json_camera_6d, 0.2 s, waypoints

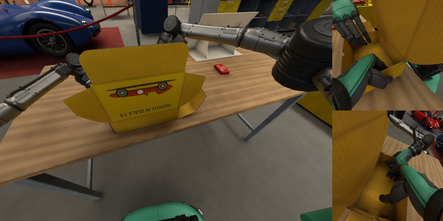R -53 -69 460, 8 82 57, -97 20 -15, 61, tips 15 9 125, 21 85 126, 4 86 126, -12 83 122, -28 87 109. L -201 26 462, 4 97 26, -99 8 -13, 3, tips 16 -34 124, 18 -53 125, 4 -51 125, -12 -54 120, -28 -49 109. Base. Head -9 35. Camera 1192, 4 -65 -76
{"right": {"position": [-0.053, -0.069, 0.460], "rotation": [0.240, 0.542, -0.806, -0.968, 0.201, -0.153], "gripper": 0.061, "thumb": [0.015, 0.009, 0.125], "index": [0.021, 0.085, 0.126], "middle": [0.004, 0.086, 0.126], "ring": [-0.012, 0.083, 0.122], "little": [-0.028, 0.087, 0.109]}, "left": {"position": [-0.201, 0.026, 0.462], "rotation": [0.150, 0.247, -0.957, -0.988, 0.080, -0.134], "gripper": 0.003, "thumb": [0.016, -0.034, 0.124], "index": [0.018, -0.053, 0.125], "middle": [0.004, -0.051, 0.125], "ring": [-0.012, -0.054, 0.120], "little": [-0.028, -0.049, 0.109]}, "base": [0.000, 0.000, 0.000], "head": [-0.150, 0.619]}

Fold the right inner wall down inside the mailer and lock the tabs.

{"right": {"position": [-0.024, -0.099, 0.444], "rotation": [0.168, 0.562, -0.810, -0.984, 0.147, -0.102], "gripper": 0.062, "thumb": [0.015, 0.008, 0.125], "index": [0.021, 0.085, 0.126], "middle": [0.004, 0.087, 0.126], "ring": [-0.012, 0.086, 0.122], "little": [-0.028, 0.088, 0.109]}, "left": {"position": [-0.203, 0.027, 0.466], "rotation": [0.141, 0.233, -0.962, -0.989, 0.069, -0.129], "gripper": 0.000, "thumb": [0.015, -0.060, 0.113], "index": [0.020, -0.036, 0.118], "middle": [0.005, -0.044, 0.121], "ring": [-0.013, -0.054, 0.120], "little": [-0.027, -0.050, 0.110]}, "base": [0.000, 0.000, 0.001], "head": [-0.150, 0.619]}
